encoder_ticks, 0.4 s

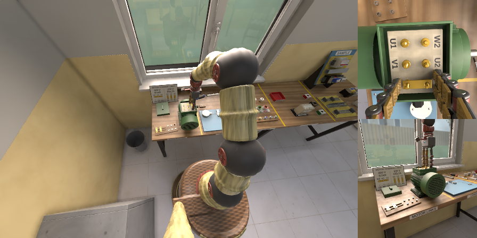R joints -1 20 25 91 0 44 91, 616 12 198, -1 0 -100, 100 0 -1, 54. Torso joints 254. Camera 46 184 950, 51 -6 -86, -11 -99 0
2036,2277,2328,3083,2049,2553,3082,54,254

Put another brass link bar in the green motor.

2036,2273,2325,3084,2049,2560,3082,54,254
